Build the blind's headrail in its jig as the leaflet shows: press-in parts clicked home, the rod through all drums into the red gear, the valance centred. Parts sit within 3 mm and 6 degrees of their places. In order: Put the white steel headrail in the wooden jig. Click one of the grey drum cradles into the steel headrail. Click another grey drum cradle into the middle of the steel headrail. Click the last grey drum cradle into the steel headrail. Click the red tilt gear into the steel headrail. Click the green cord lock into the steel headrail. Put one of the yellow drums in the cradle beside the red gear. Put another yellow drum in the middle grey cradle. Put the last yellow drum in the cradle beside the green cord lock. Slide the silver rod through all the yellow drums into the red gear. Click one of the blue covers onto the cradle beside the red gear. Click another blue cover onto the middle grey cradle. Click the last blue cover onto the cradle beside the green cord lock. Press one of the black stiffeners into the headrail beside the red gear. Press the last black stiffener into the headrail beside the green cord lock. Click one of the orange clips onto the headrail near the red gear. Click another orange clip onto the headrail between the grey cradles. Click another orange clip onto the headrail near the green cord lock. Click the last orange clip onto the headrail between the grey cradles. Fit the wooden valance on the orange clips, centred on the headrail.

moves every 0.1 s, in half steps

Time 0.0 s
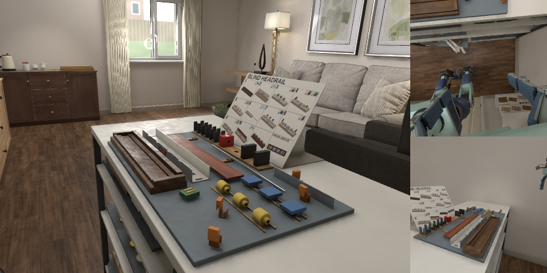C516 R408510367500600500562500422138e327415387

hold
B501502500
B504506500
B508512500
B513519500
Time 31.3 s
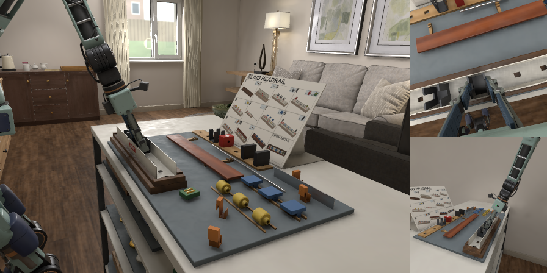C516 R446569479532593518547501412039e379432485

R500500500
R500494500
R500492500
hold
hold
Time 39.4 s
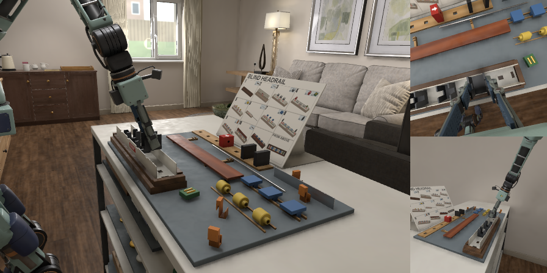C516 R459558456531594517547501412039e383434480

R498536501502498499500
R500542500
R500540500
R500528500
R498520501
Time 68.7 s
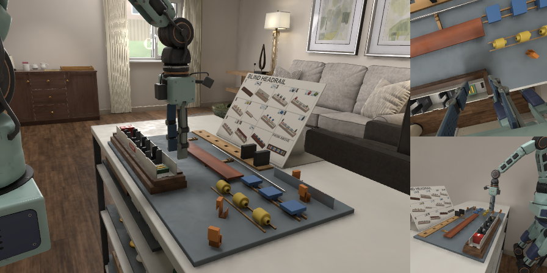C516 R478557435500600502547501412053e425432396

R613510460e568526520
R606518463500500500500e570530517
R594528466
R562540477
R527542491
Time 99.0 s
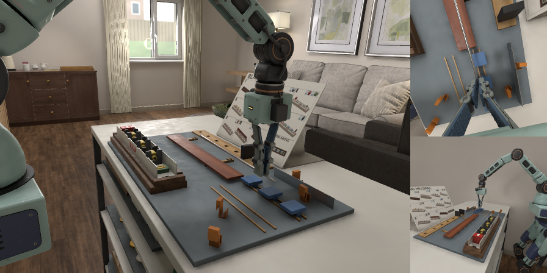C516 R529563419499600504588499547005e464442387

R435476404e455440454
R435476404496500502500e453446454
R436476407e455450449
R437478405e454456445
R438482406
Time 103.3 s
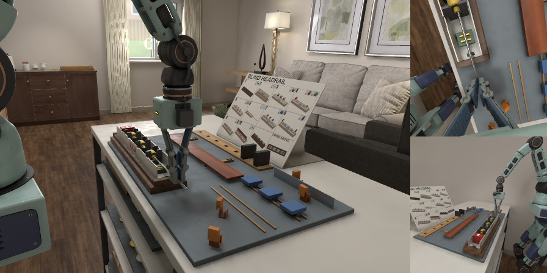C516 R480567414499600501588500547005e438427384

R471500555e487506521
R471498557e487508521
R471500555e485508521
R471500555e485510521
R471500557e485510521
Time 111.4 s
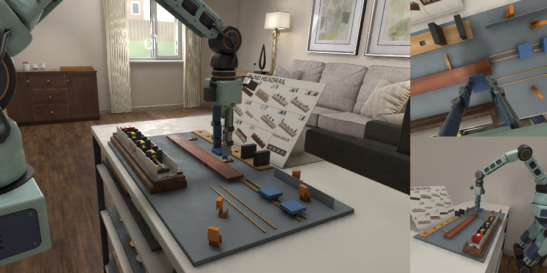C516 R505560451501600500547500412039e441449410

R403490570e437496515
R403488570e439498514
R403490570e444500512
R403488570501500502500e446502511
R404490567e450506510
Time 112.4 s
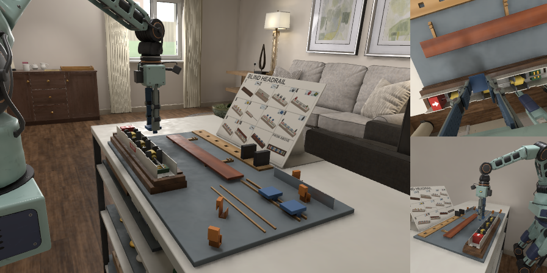C516 R454554487500600500547500412039e411453418

R404490567e466528516
R410494565e471532518
R436510545e481530516
R465524525
R487518510
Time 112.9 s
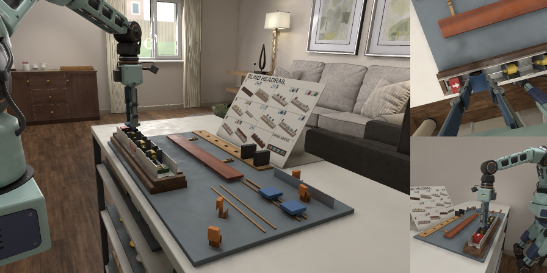C516 R433556501500600500547500412039e404461422

R497506503
hold
hold
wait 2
R502506499499500503500
R504512498498500505500
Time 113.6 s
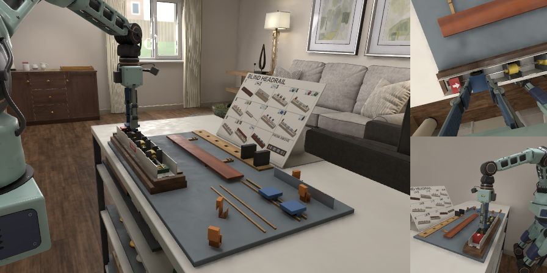C516 R433556501499600500547500412039e405462423

R502516499
R500516500
R500516500
R501518502
R502520499
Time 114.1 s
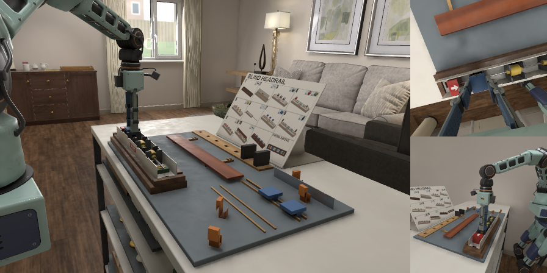C516 R433560501497600500547501412039e406463424

R500526500
R500526500
hold
R502518499
R502510499
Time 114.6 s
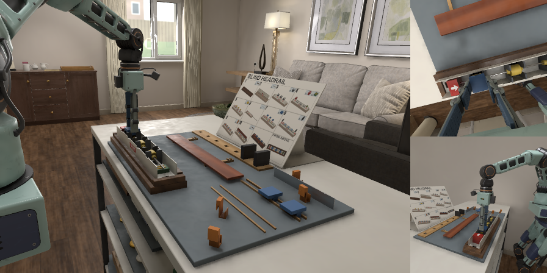C516 R433560501498600500547501412039e406463424

R502502499
R502494499
hold
hold
R500494500
hold
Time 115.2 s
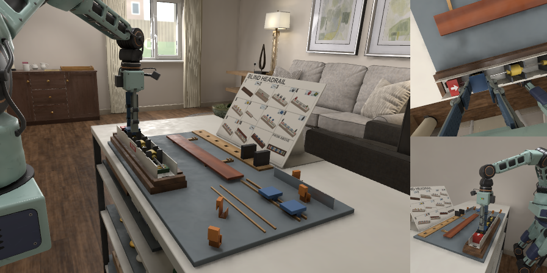C516 R434560501497600499547501412039e406463424

hold
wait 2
R500500500
R500502500500500500510
R500502500500500500508
hold
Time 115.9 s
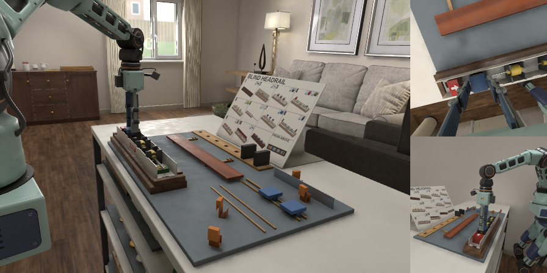C516 R434560501497600499547501412047e406463424

hold
R500502500
hold
R500498500
R501478497
R510460492500500500505
R539472469
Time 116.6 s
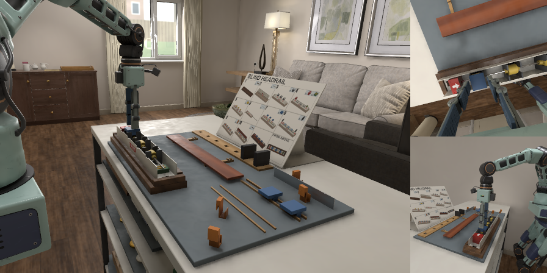C516 R434557501497600499547501412047e406460422

R570498443
R586510430e521466478
R591510426
R591512426499500498500
R591514426
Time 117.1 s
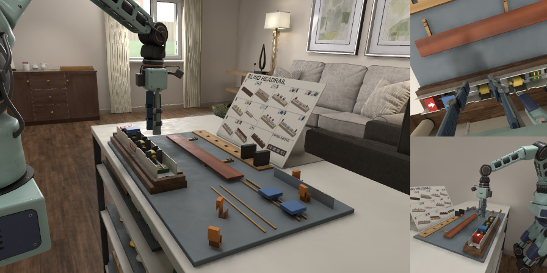C516 R457557482497600500547501412052e414451417

R591514426499500498500
R591512426e539486489
R589512427
R589514427499500498500
R589514427
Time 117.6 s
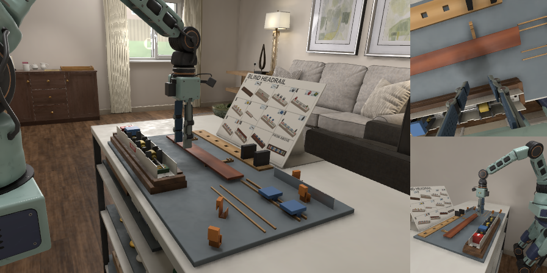C516 R482561463498600501547501412052e426447413

R590514424
R591512426e552502490
R591512426499500498500e552506490
R589514427e556510488
R589514427e559512485
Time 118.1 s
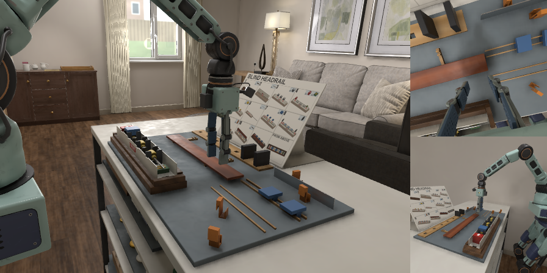C516 R507564442499600500547501412052e442448409

R591514426e560514484
R589512427501500497500e562516481
R587514428e561518480
R581514433
R561514449
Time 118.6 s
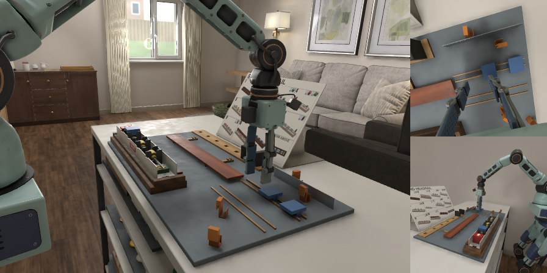C516 R531568423499600501547501412052e459453404

R538516467
R518510486
hold
hold
R500500500
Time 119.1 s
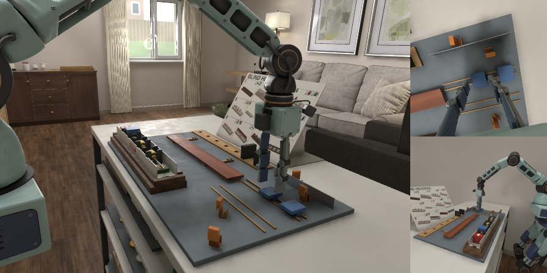C516 R537570419500600501547501412052e464455402

hold
hold
hold
R499510498
R501520497500502500500
R502522499
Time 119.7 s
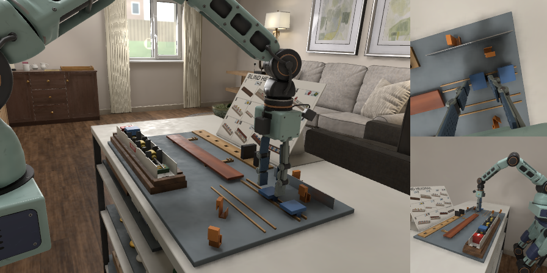C516 R537573418500600501547501412052e464456403

R500518500
R500510500
R500504500500500500460
R501500502500500500460
R498500501500500500460
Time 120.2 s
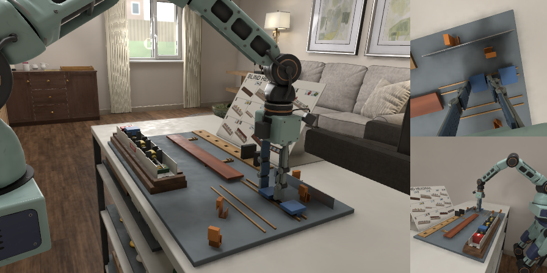C516 R537575418500600501546501411040e465457403

R498500501500500500460
R500500500500500500490
R500500500500500500490
R500500500500500500490
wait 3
R498496501
R498476501
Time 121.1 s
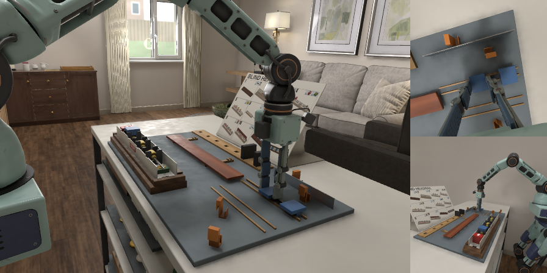C516 R537575418500600501546501411039e465457403

R493452503
R473440518
R449440534
R422460553e433466515
R404478565e424472520
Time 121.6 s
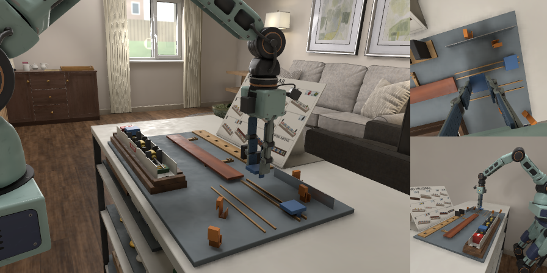C516 R526561426500600502547501411039e453447403

R397488570e425476518
R395488571e428480514
R397488570e431484511
R395488571e434486508
R396488568e438490506
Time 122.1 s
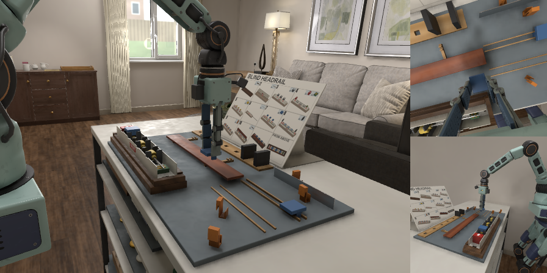C516 R497558445501600501547500411039e433442406

R396488568e439492505
R397488570e442498506
R396488573e443502508
R395488571e445504507
R396490568e449506508
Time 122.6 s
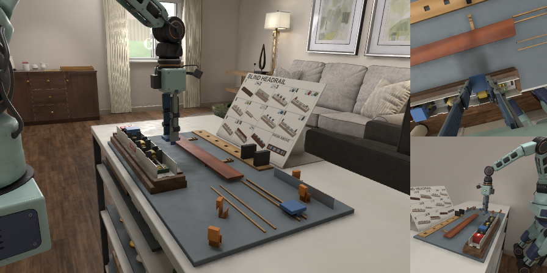C516 R468554463500600500547500411039e416441408

R396490568501498502500e452512509
R405492563
R429506548501500502500
R459522527
R484520513
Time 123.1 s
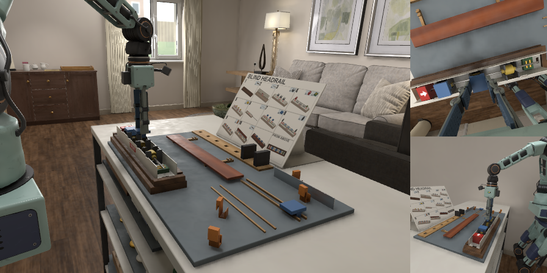C516 R446555477500600499547500412039e406445411

hold
hold
hold
hold
R502506499502500499500
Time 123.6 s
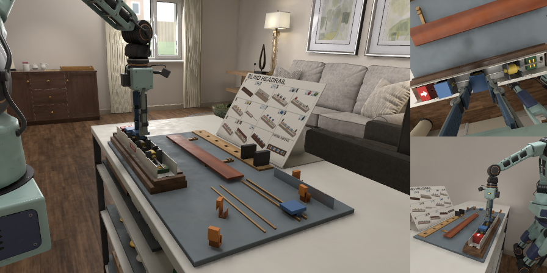C516 R446556478499600500547501412039e406446411

R501512497
R501516497501500497500
R502516499
R500516500
R502516499
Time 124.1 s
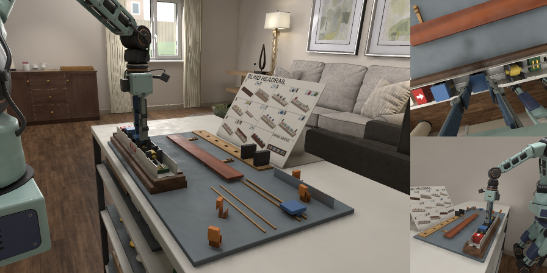C516 R446560478501600501547501412039e405446412

R500520500
R500526500
R502526499
hold
R502518499
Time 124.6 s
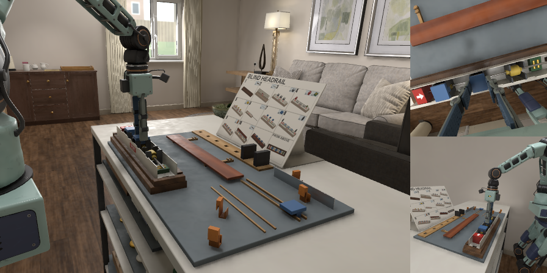C516 R445560478501600502547501412039e406447412

R502510499
R502502499
R502494499
hold
hold
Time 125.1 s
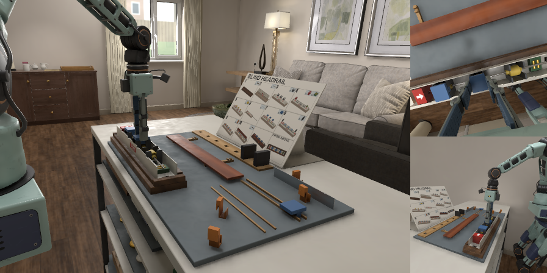C516 R446560478500600501547501412039e406446412

R502494499500500500500
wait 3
R500498500
R500502500500500500510
R500502500500500500508
hold
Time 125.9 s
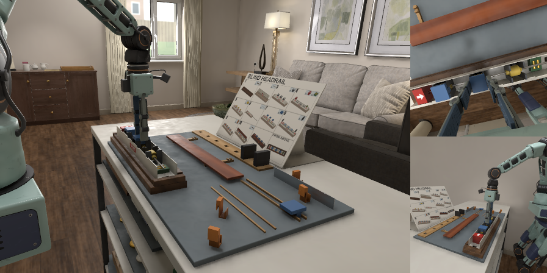C516 R446560478500600502547501412046e406446412

hold
hold
hold
R500496500
R503476497
R513460490500500500505
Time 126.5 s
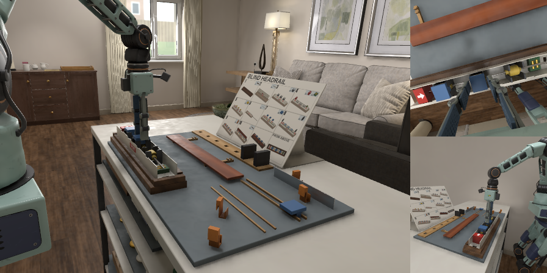C516 R446558478500600502547501412047e406445411

R544474465e511480485
R575500441
R592514428
R596514424
R595514427
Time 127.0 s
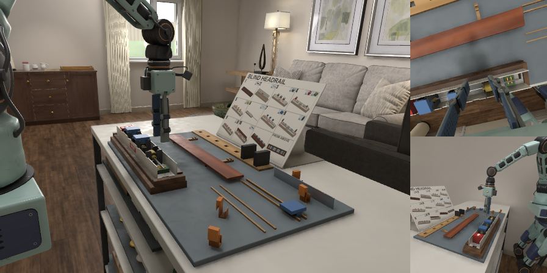C516 R466556463500600502547502412052e415440407

R597514426
R598514423e550502495
R595514425e550506497
R593516427497500499500
R595516425
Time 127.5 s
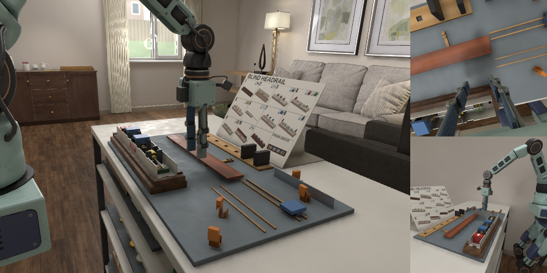C516 R492561442500600502547502412052e431440405

R595514425
R595514427
R597516426
R596516424e567524490
R595514425e565528489
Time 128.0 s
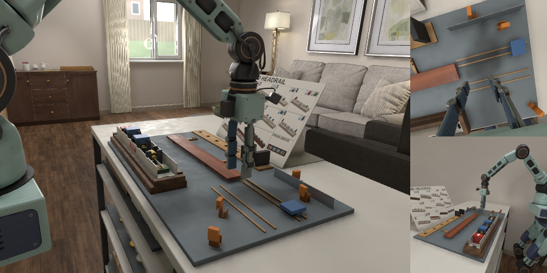C516 R519565422500600501547501412052e451445402

R593514427
R593514427
R587514432
R565516448
R543516467
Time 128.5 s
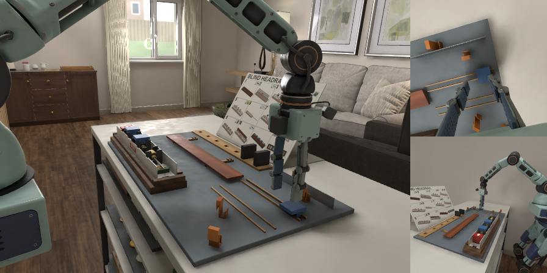C516 R543569403500600502547502412052e469453396

R522510485
hold
hold
hold
hold
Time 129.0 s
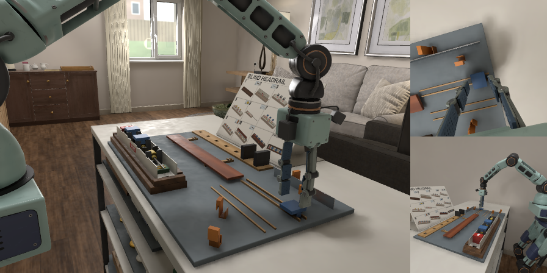C516 R546570402500600502547501412052e471455395

R500512500498500501500
R500522500
R500524500
R499518498
R499510498
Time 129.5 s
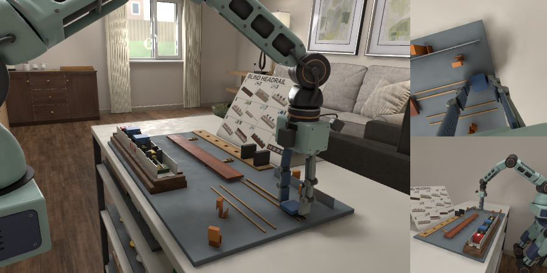C516 R546575401500600501547501412052e473457395

R500504500500500500460
R500500500500500500460
R500500500500500500460
R500500500500500500460
R500500500500500500490
